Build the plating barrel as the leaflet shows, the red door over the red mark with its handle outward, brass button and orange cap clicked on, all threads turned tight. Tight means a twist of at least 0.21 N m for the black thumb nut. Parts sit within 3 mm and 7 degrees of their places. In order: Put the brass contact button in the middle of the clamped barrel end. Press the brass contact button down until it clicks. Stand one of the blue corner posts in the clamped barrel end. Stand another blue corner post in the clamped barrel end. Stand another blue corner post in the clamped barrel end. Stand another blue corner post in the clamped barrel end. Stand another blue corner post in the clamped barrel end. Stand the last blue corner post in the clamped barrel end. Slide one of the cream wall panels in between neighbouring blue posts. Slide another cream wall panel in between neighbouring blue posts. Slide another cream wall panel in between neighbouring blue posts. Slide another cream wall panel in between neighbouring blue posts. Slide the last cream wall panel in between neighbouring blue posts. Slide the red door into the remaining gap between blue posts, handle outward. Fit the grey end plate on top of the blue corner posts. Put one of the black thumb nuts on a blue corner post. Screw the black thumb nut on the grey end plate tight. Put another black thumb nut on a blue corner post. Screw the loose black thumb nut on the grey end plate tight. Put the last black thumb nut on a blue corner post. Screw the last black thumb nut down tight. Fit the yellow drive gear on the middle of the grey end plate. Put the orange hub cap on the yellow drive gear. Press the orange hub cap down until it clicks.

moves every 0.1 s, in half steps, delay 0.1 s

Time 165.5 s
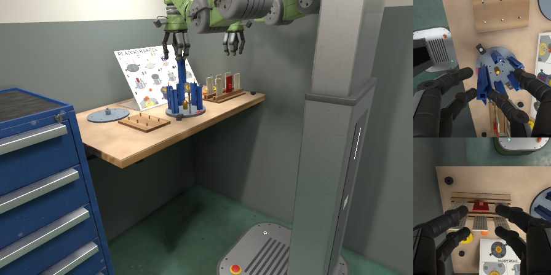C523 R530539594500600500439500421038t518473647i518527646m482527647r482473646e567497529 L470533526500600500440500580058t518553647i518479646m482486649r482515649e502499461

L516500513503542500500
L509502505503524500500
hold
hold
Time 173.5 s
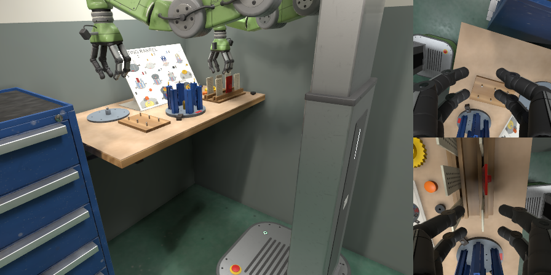C523 R513559590500600500575500434048t518468647i518532646m482532646r482468646e561500529 L424538466501600500409501542038t518527646i518473646m482474646r482527647e490500438

R503536498
R502532499
R500530497
R502526499
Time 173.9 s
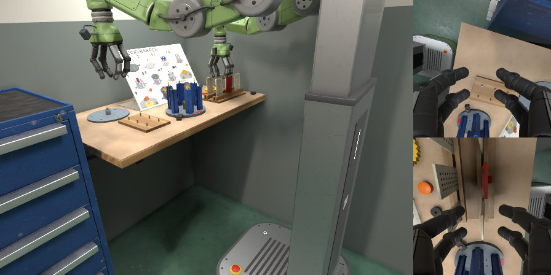C523 R513566590500600500575500434048t518468647i518532646m482532646r482468646e561503529 L423538466501600500409501542038t518527646i518473646m482474646r482527647e490500438

R502516499
hold
hold
hold
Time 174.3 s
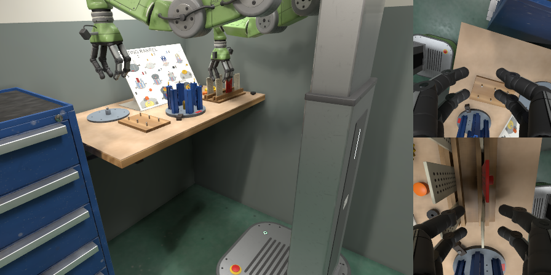C523 R513570590500600500575500434048t518468647i518532646m482532646r482468646e561504529 L424538466501600500409501542038t518527646i518473646m482474646r482527647e490500438

Rm500496502r500504502
Rm500495501r500505501
Rm500495501r500506501
Rm500493500r500507500
Rm500493500r500507500
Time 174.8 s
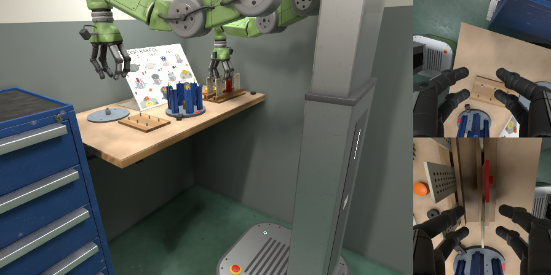C523 R513570590500600500575500434048t518468647i518532646m482528648r482472648e561504529 L424538466501600500409501542038t518527646i518473646m482474646r482527647e490500438

Rm500493499r500508499
Rm500492499r500508499
Rm500492499r500508499
Rm500493499r500507499
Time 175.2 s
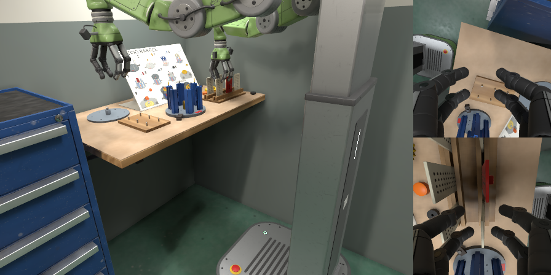C523 R513570590500600500575500434048t518468647i518532646m482520647r482480647e561504529 L424538466501600500409501542038t518527646i518473646m482474646r482527647e490500438

Rm500493499r500507499
Rm500493499r500507499
Rm500493498r500507498
R502496499m500493498r500507498
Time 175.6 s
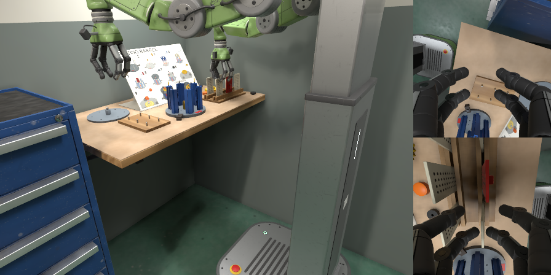C523 R513570590500600500575500434048t518468647i518532646m482512646r482489646e561504529 L424538466501600500409501542038t518527646i518473646m482474646r482527647e490500438

R502490499m500494498
R502482499m500493498r500508498
R500460497
R496438495m500493498r500509497
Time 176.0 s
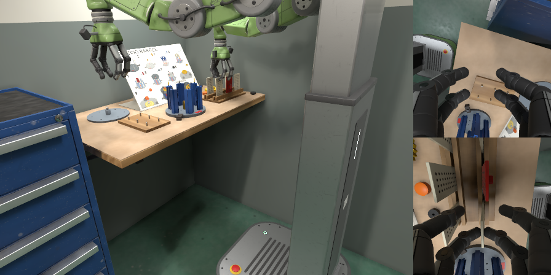C523 R513568590500600500575500434048t518468647i518532646m482508645r482492646e561504529 L423538466501600500409501542038t518527646i518473646m482474646r482527647e490500438

R483414488m500492497r500510495
R463402476m500491496
R435396460500498500500m500490495
R410402449500496500500
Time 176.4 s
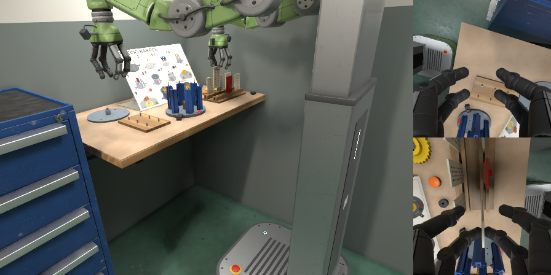C523 R509552588500600500575500434048t518468647i518532646m482509646r482493645e559497529 L424538466501600500409501542038t518527646i518473646m482474646r482527647e490500438

R395424438
R389452435497496500500
R388476433
R389490435498496501500
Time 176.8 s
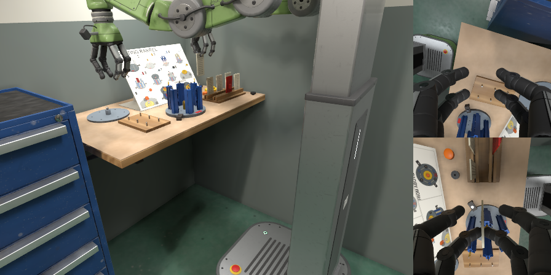C523 R489536576500600500576500435048t518468647i518532646m482508645r482493645e548489529 L423538466501600500409501542038t518527646i518473646m482474646r482527647e490500438

R399498440501496502500
R412500447501496502500
R438502460
R463508476
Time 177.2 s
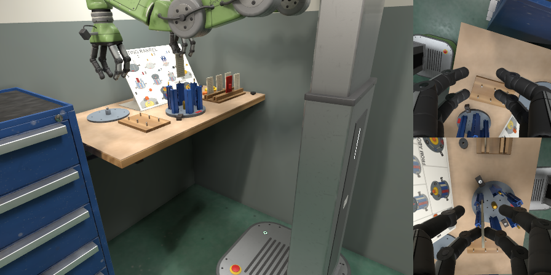C523 R467535564501600500578499438048t518468647i518532646m482508645r482493645e534486528 L423538466501600500409501542038t518527646i518473646m482474646r482527647e491500438

R484518490
R498522497
R504518502
hold
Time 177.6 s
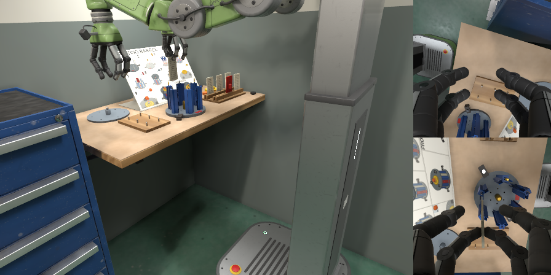C523 R461538560501600500578500438048t518468647i518532646m482508645r482493645e530487527 L423538466501600500409501542038t518527646i518473646m482474646r482527647e491500438

hold
hold
hold
hold
hold
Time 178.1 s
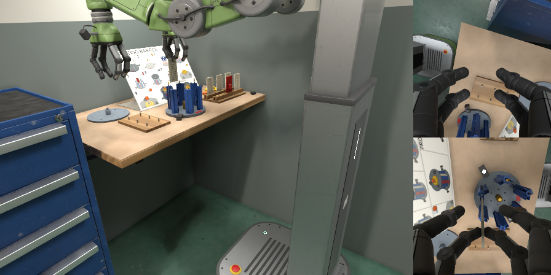C523 R462539560500600500578500438048t518468647i518532646m482508645r482493645e531488527 L423538466501600500409501542038t518527646i518473646m482474646r482527647e491500438

R504498499
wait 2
R503498500
hold
R503502500498500501500
R503508500e498498504
R502512503498502501500e498500504
R501514502e498504504
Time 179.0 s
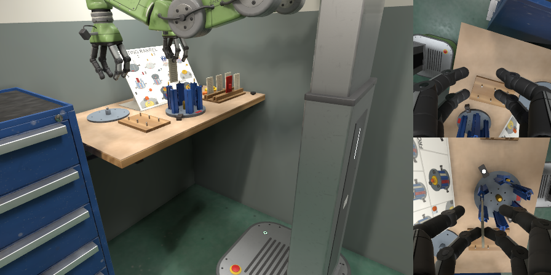C523 R462540561500600500578500438048t518468647i518532646m482508645r482493645e531488527 L423538466501600500409501542038t518527646i518473646m482474646r482527647e491500438

R503516500e497506502
R503516498
R504514499
hold
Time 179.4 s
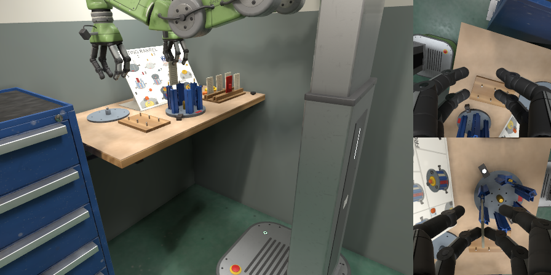C523 R462544561500600499578500437048t518468647i518532646m482508645r482493645e531489527 L423538466501600500409501542038t518527646i518473646m482474646r482527647e491500438

hold
hold
R502518499
R502542499
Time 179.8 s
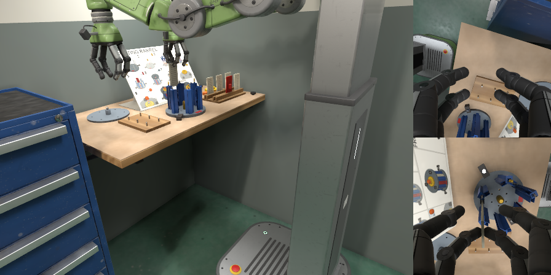C523 R462545561500600499578500437048t518468647i518532646m482508645r482493645e531489527 L423538466501600500409501542038t518527646i518473646m482474646r482527647e491500438

R502564499500498500500
R503570500
R503574500
R503568500
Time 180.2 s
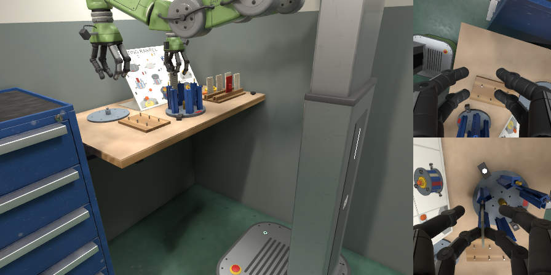C523 R462556561500600499578499438048t518468647i518532646m482508645r482493645e531494527 L423538466501600500409501542038t518527646i518473646m482474646r482527647e491500438

R503552498
R503534498
R503518500
hold
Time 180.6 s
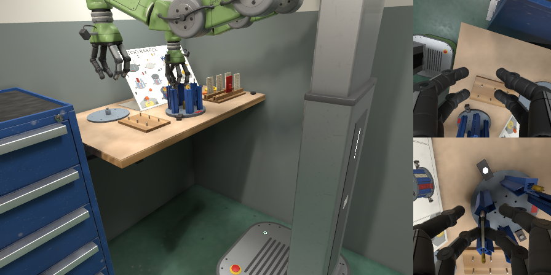C523 R462568561500600499578499438048t518468647i518532646m482508645r482493645e531499527 L423538466501600500409501542038t518527646i518473646m482474646r482527647e491500438

R503498500
hold
Rm500497499r500502499
Rm500499500r500501500
Rm500501500r500499500
R502492499t500498500i500502500m500501500
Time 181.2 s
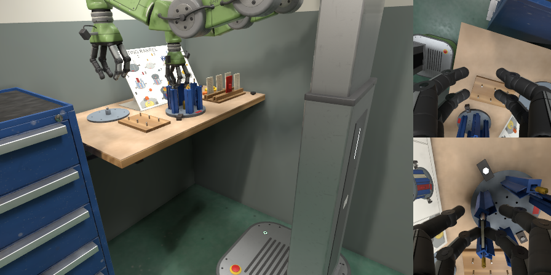C523 R462569561500600499578500438048t518468647i518532646m482509646r482492646e531499527 L423538466501600500409501542038t518527646i518473646m482474646r482527647e491500438

R503482500t500497500i500503500m500502500r500499500
R506462501t500496500i500504500m500502500r500498500
R509448505t500494500i500506500m500507500r500493500
R521450517t500497500i500504500m500513500r500486500
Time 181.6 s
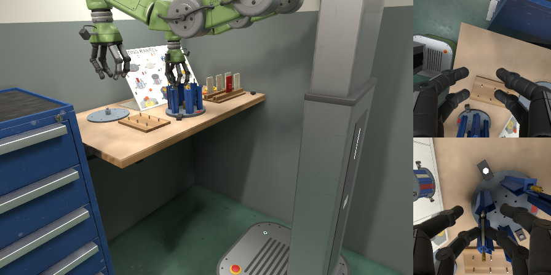C523 R462565561500600499578500438053t518466647i518534646m482511646r482491646e532498527 L423538466501600500409501542038t518527646i518473646m482474646r482527647e491500438

R539468533499502498500t500499500i500501500m500518500r500481500
R558484554t500503500i500498500m500516501r500483501
R574494571500502500500t500504500i500496500
R586500582500502500500t500505500i500495500
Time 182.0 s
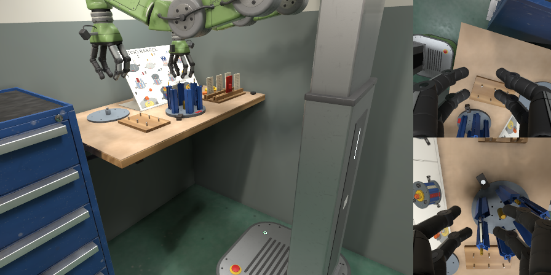C523 R468558568500600499578500437058t518463647i518537646m482527646r482474646e536497529 L423538466501600500409501542038t518527646i518473646m482474646r482527647e491500438

R590502584500504500500m500502500 L503498500
R591502586
R589502583502502499500r500499500
R581504576502502499500
